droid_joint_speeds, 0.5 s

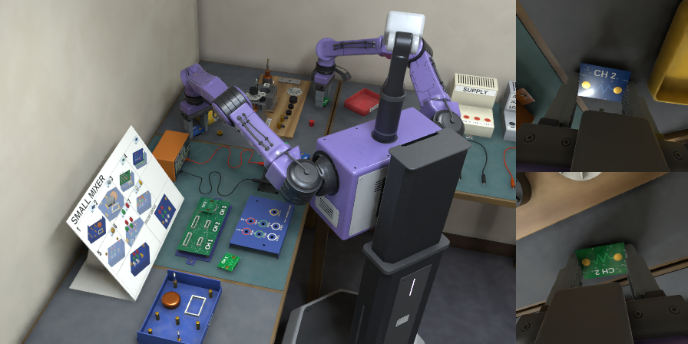R joints 118 22 38 67 -25 -81 13, 623 -224 13, 0 0 -100, 57 -82 0, 55. L joints 114 13 23 49 -4 -83 45, 662 272 14, 0 0 -100, 24 -97 0, 55. Torso joints 603. Base. Camera -902 958 1246, 66 -40 -64, -50 -87 3

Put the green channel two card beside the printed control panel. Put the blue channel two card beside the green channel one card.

[0.23, 0.03, 0.02, 0.14, 0.10, -0.17, 0.03, 0.53, 0.23, 0.07, 0.02, 0.23, -0.04, -0.04, 0.08, 0.53, 0.000, 0.000, 0.000, 0.000]
